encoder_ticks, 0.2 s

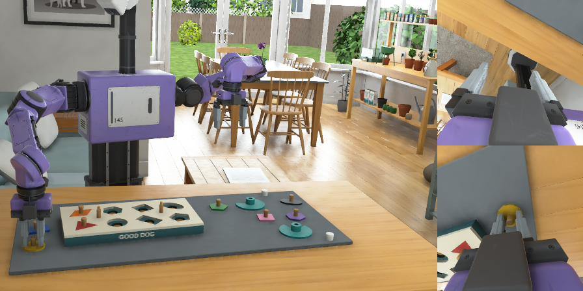R joints 98 38 52 40 -34 -89 40, 637 -457 32, 0 0 -100, -31 -95 0, 26. L joints 168 72 36 131 -23 -117 89, 350 280 229, 0 0 -100, 0 -100 0, 94. Torso joints 804. Base. Camera 1970 -671 658, -84 47 -26, 48 88 5
3163,2478,2643,2499,1662,1032,2507,26,3959,2870,2453,3540,1788,722,3057,94,804,0,0,2048

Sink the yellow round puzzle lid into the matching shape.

3162,2478,2644,2498,1662,1031,2501,0,3959,2870,2453,3540,1788,722,3057,94,804,0,0,2048
